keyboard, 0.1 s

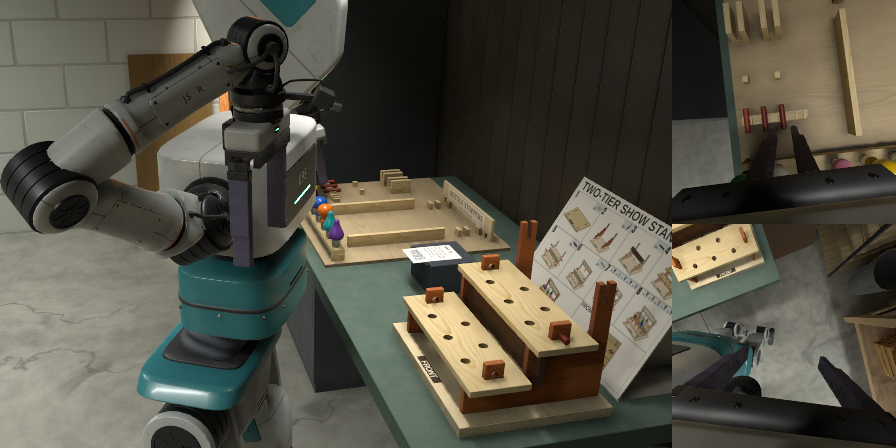R -94 415 981, 0 100 0, -23 0 -97, 128. L -27 718 2139, 20 98 5, 28 0 -96, 26. Base. Camera 786, 1 37 93, 100 -2 0

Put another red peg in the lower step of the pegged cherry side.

L> d1 f7 e1
